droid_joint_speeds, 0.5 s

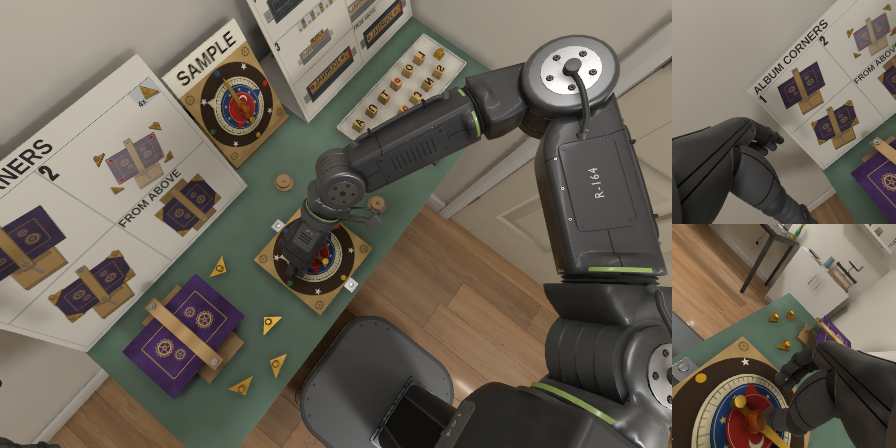R joints 101 53 -123 113 119 -38 -55, 417 -133 57, -1 0 -100, -6 100 0, 27, tips 13 21 104, 20 60 105, 5 60 105, -9 34 55, -18 32 50. L joints 123 58 -112 116 77 -68 61, 524 222 255, 0 0 -100, -100 0 0, 81, tips 13 10 103, 18 -89 104, 3 -90 105, -11 -90 102, -24 -88 86. Torso joints 677. Base. Camera 347 -50 685, 11 -26 -96, -78 -62 8

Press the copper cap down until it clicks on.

[0.53, 0.26, -0.09, 0.41, -0.33, -0.02, 0.98, 0.64, 0.000, -0.005, -0.001, 0.000, 0.000, 0.000, 0.000, 0.000, 0.000, 0.000, 0.000, 0.000, 0.000, 0.000, 0.000, 0.00, 0.00, 0.00, 0.00, 0.00, 0.00, 0.00, 0.00, 0.000, 0.000, 0.000, 0.000, 0.000, 0.000, 0.000, 0.000, 0.000, 0.000, 0.000, 0.000, 0.000, 0.000, 0.000, 0.000, 0.000, 0.000, 0.000]
